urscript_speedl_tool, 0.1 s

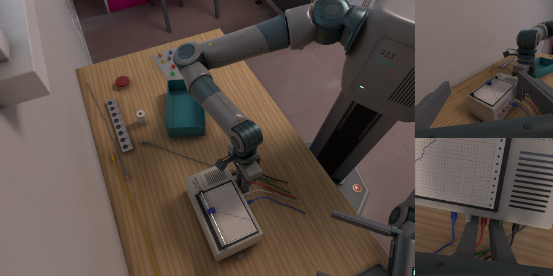R 113 897 390, 5 99 -12, -40 13 91, 19. L 267 661 149, -89 16 42, 41 -6 91, 128. Base. Camera 948, -1 84 55, 100 1 0

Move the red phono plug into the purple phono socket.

speedl(in_tool([0.007, -0.002, -0.005, 0.00, 0.00, 0.00]), a=5) # right
rq_move(206) # right
speedl(in_tool([0.000, 0.000, 0.000, 0.00, 0.00, 0.00]), a=5) # left
rq_move(0) # left
set_base([-0.003, 0.001, 0.00])
